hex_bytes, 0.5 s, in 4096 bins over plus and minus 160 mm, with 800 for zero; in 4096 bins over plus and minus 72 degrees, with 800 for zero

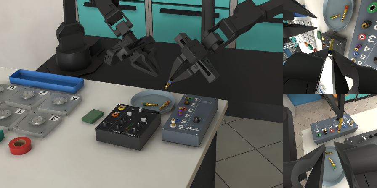R 10 600 1202, 56 70 -45, -51 -13 -85, 20. L 55 585 1128, -71 70 6, 57 62 -54, 8. Camera 1623, -2 49 87, 100 5 0

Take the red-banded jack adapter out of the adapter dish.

76772A8F189660941BB346C99B682869A82EB93FFF
